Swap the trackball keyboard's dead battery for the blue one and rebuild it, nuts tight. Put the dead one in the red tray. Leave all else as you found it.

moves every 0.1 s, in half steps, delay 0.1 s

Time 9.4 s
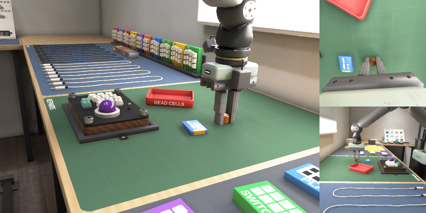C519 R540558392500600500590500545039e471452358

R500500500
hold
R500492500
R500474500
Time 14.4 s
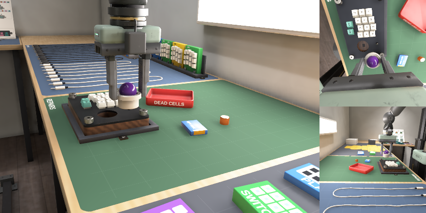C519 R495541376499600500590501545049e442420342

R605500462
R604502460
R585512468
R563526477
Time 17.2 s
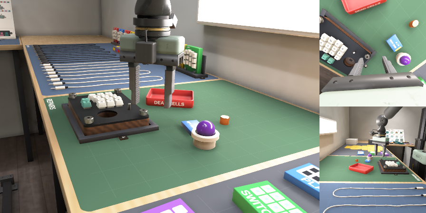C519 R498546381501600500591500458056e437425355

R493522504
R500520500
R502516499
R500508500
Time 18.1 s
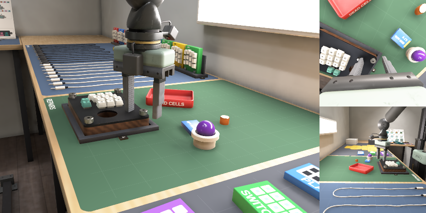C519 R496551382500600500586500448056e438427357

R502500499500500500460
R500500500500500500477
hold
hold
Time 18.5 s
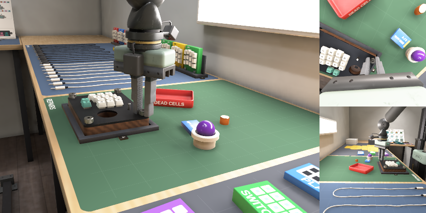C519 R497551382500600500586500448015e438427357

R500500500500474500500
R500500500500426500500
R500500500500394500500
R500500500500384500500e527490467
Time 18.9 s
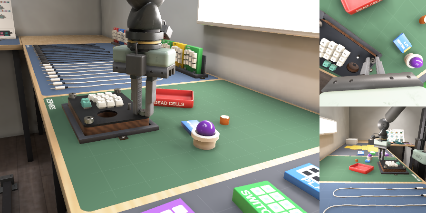C519 R497551382500600500599500483015e441426354

R500500500500384500500
R500500500500384500500
R500500500500384500500
R500500500500384500500e528496468
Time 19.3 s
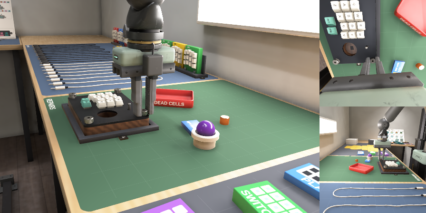C519 R497551382500600500574500567015e447425347

R500500500500384500500
R500500500500384500500
R500498500500384500500
R500498500500384500500
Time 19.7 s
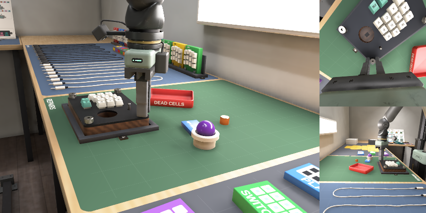C519 R497551382500600500494500600015e453424341

R500498500500384500500e528502468
R500498500500384500500
R500498500500384500500
R500498500500384500500
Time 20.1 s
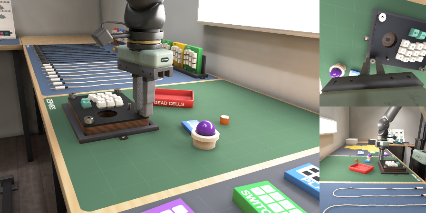C519 R497551382500600500418500557015e459425334

R500498500500384500500
R500498500500386500500e529510470
R500498500500384500500
R500498500500384500500
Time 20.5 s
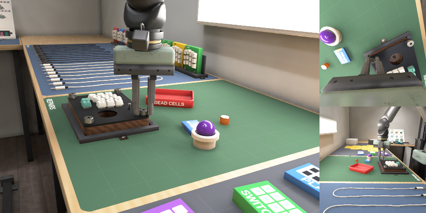C519 R497551382500600500404500472015e465427328

R501498502499384498500e530514467
R500498500500386500500
R500498500500386500500
R500498500500384500500
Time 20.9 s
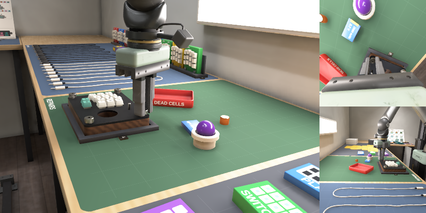C519 R497551382500600500462500407015e471430321

R500500500500384500500
R500500500500384500500e533524465
R500498500500412500500
R500498500500458500500
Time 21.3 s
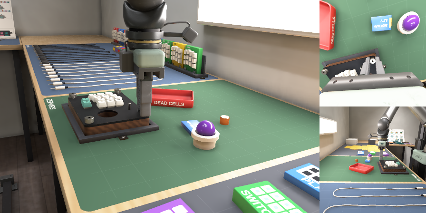C519 R497551382500600500547500412015e478435314

hold
hold
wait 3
R500496500
hold
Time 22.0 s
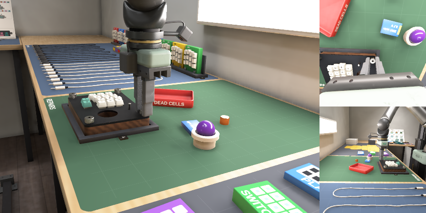C519 R497551382500600500555500417015e478435314

hold
hold
R500498500501550502510
R500498500501600502509
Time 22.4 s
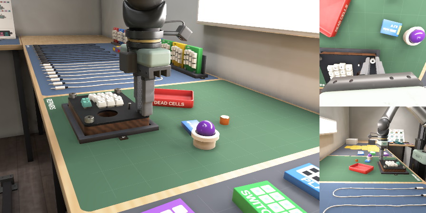C519 R497550382500600500541500409026e477434315

R498498501500614500500
R500500500500614500500e471480530
R500500500500614500500
R500502500500614500500
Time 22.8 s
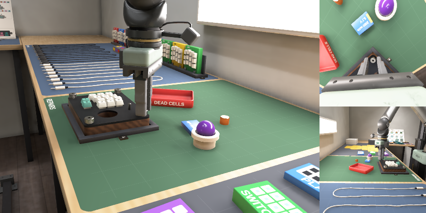C519 R497550382500600500456500410024e470429322

R498500501500614500500
R499500498500616500500e473488526
R499500498500616500500
R500500500500614500500
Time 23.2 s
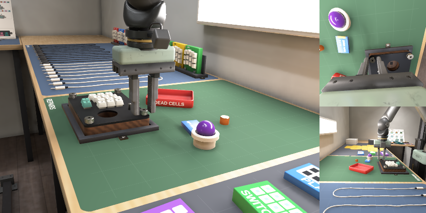C519 R497550382500600500402500478024e463426329

R500500500500614500500
R500500500500614500500
R500500500500614500500
R500500500500616500500e479496523
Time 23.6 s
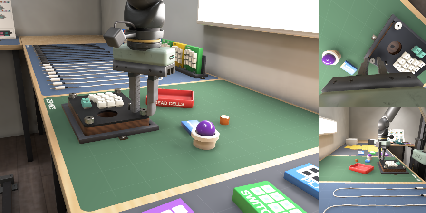C519 R497550382500600500421500562024e457425336

R500500500500616500500
R500500500500614500500
R500500500500614500500
R499500498500614500500
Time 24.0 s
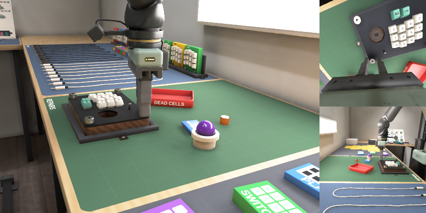C519 R497550382500600500499500600024e451424342

R499500498500614500500
R500500500500614500500e479502523
R500502500500616500500
R500502500500616500500
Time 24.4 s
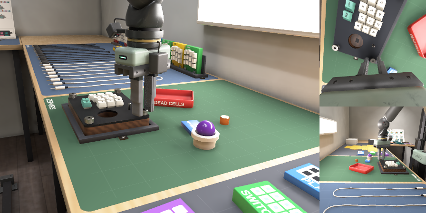C519 R497550382500600500577500563024e446425348

R500500500500614500500
R500500500500614500500
R500500500500614500500e476508527
R500500500499606498500
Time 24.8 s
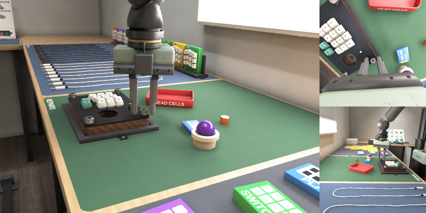C519 R497550382500600500598500480024e440426354

R500500500499566498500
R498500501500522500500
hold
hold
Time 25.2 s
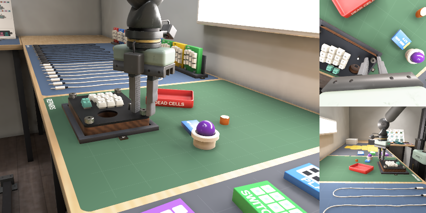C519 R497550382500600500588500452024e438427357

hold
hold
hold
R502502499
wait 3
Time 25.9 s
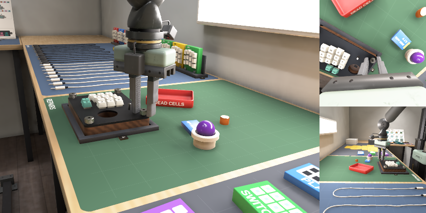C519 R497550382500600500588500453024e438427357

R500500500500450500476
R500500500500400500500
R500500500500386500500e529488466
R498500501500384500500
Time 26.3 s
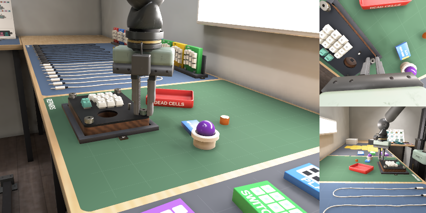C519 R497551382500600500599500511015e443426352

R498498501500384500500
R498498501501384502500
R498498501501384502500
R498498501500384500500
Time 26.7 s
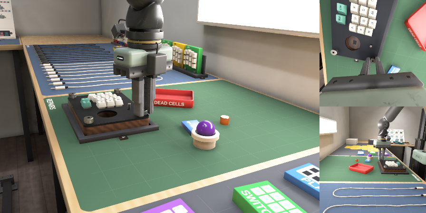C519 R497551382500600500553500585015e448424346

R498498501500384500500e528498468
R500498500498384501500
R500498500498384501500
R499498498500384500500
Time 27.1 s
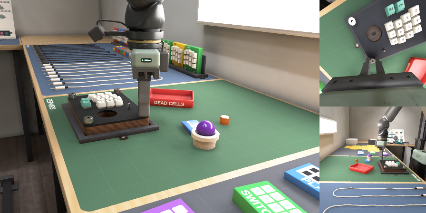C519 R497550382500600500467500594015e454424339

R499500498500384500500
R499500498498386501500e530506467
R499500498498384501500
R499498498500384500500
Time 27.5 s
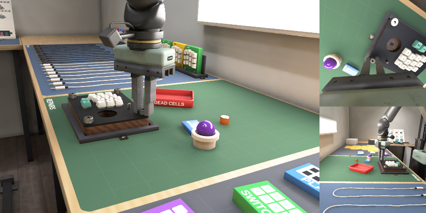C519 R497551382500600500405500533015e460425333

R502498499500384500500
R502498499500384500500
R502498499500386500500
R500498500499384498500e530512467
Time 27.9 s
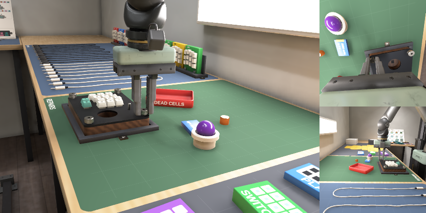C519 R497551382500600500416500446015e466427326

R500498500499384498500
R502498499500384500500
R502498499500384500500
R501498502500384500500
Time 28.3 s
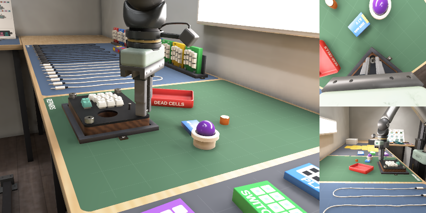C519 R497551382500600500490500401015e473431319

R501498502500384500500e532524466
R500498500500394500500
R500498500502434499500
hold
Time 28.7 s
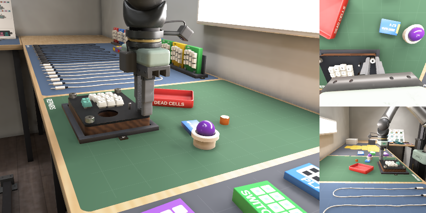C519 R497550382500600500559500419015e478435314

hold
R501500502500500500500
R501500502500508500510
R500500500500550500509
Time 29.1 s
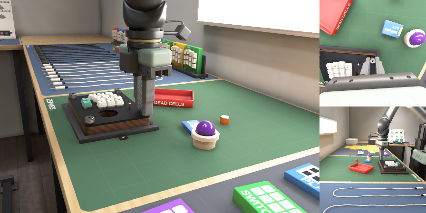C519 R497550382500600500558500418015e478436314

R500500500502594499500e476480523
R500498500502612499500
R500498500500616500500
R500498500500616500500
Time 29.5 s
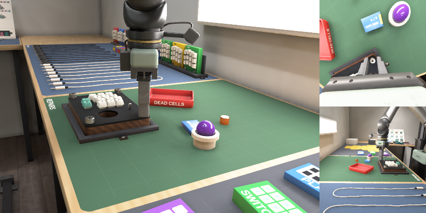C519 R497550382500600500481500402024e472431320

R500500500500616500500
R500500500500616500500e473486529
R500500500500616500500
R499500498500616500500
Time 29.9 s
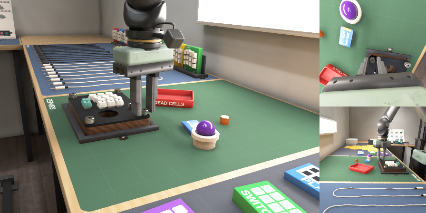C519 R497550382500600500411500454024e465427327

R497500499500616500500
R500500500500616500500
R500500500500616500500e480494525
R500500500500614500500
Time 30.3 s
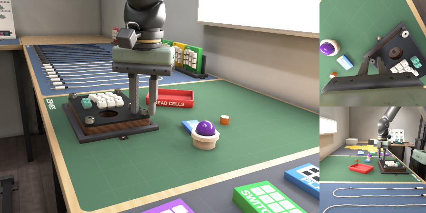C519 R497550382500600500409500541024e459425333

R500500500500616500500
R500500500500616500500
R500500500500614500500
R500500500500616500500
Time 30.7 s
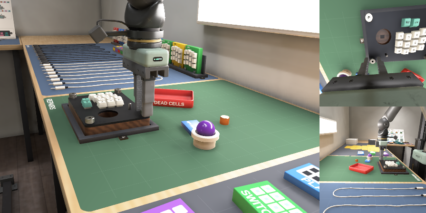C519 R497550382500600500475500597024e453424340

R500500500500616500500
R499500498500616500500e478502522
R499502498500616500500
R500502500500616500500
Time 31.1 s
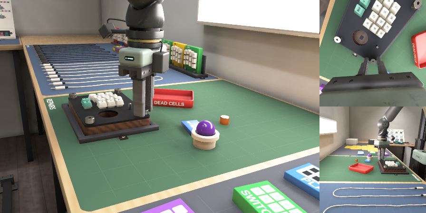C519 R497550382500600500560500580024e448425346

R500500500500616500500
R500500500500614500500
R500500500499614498500e476504527
R500500500499616498500
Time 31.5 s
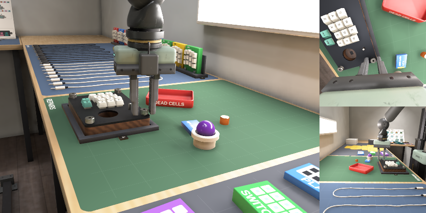C519 R497550382500600500600500503024e442426352

R499500498500608500500
R500502500500566500500
R500500500500522500500
hold
